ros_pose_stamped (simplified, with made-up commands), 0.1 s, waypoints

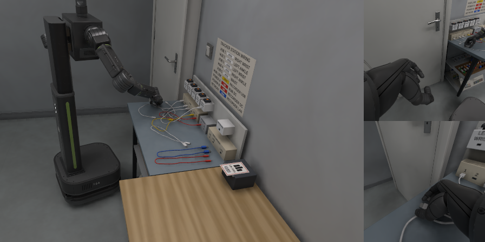R 424 -244 11, -12 58 -81, 98 20 0, 14, tips 14 21 104, 13 58 105, 5 37 63, -8 34 55, -18 33 50. L 272 317 180, -14 -51 -85, -97 26 0, 15, tips 14 -20 90, 14 -58 91, 6 -37 62, -8 -34 56, -18 -33 50. Base. Camera -400 -1719 843, 52 70 -49, 83 -54 10
right_pose: {position: {x: 0.4242, y: -0.2441, z: 0.0113}, orientation: {x: -0.601, y: -0.737, z: -0.194, w: 0.242}}
right_gripper: {position: 0.0142}
right_thumb: {thumb_x: 0.0139, thumb_y: 0.0205, thumb_z: 0.1043}
right_index: {index_x: 0.0130, index_y: 0.0580, index_z: 0.1048}
right_middle: {middle_x: 0.0046, middle_y: 0.0367, middle_z: 0.0627}
right_ring: {ring_x: -0.0082, ring_y: 0.0336, ring_z: 0.0553}
right_little: {little_x: -0.0176, little_y: 0.0326, little_z: 0.0500}
left_pose: {position: {x: 0.2717, y: 0.3167, z: 0.1802}, orientation: {x: 0.585, y: -0.763, z: 0.167, w: 0.217}}
left_gripper: {position: 0.0146}
left_thumb: {thumb_x: 0.0145, thumb_y: -0.0203, thumb_z: 0.0901}
left_index: {index_x: 0.0141, index_y: -0.0582, index_z: 0.0913}
left_middle: {middle_x: 0.0056, middle_y: -0.0369, middle_z: 0.0620}
left_ring: {ring_x: -0.0082, ring_y: -0.0339, ring_z: 0.0561}
left_little: {little_x: -0.0176, little_y: -0.0326, little_z: 0.0497}
base: {forward: 0.0000, left: 0.0000, turn_left: 0.000}

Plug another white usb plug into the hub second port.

right_pose: {position: {x: 0.4263, y: -0.2526, z: 0.0101}, orientation: {x: -0.601, y: -0.737, z: -0.194, w: 0.241}}
right_gripper: {position: 0.0201}
right_thumb: {thumb_x: 0.0117, thumb_y: 0.0176, thumb_z: 0.1043}
right_index: {index_x: 0.0128, index_y: 0.0616, index_z: 0.1048}
right_middle: {middle_x: 0.0047, middle_y: 0.0366, middle_z: 0.0622}
right_ring: {ring_x: -0.0083, ring_y: 0.0336, ring_z: 0.0551}
right_little: {little_x: -0.0175, little_y: 0.0327, little_z: 0.0501}
left_pose: {position: {x: 0.2720, y: 0.3160, z: 0.1804}, orientation: {x: 0.586, y: -0.762, z: 0.168, w: 0.218}}
left_gripper: {position: 0.0155}
left_thumb: {thumb_x: 0.0147, thumb_y: -0.0195, thumb_z: 0.0909}
left_index: {index_x: 0.0142, index_y: -0.0593, index_z: 0.0910}
left_middle: {middle_x: 0.0056, middle_y: -0.0370, middle_z: 0.0613}
left_ring: {ring_x: -0.0082, ring_y: -0.0340, ring_z: 0.0558}
left_little: {little_x: -0.0178, little_y: -0.0330, little_z: 0.0496}
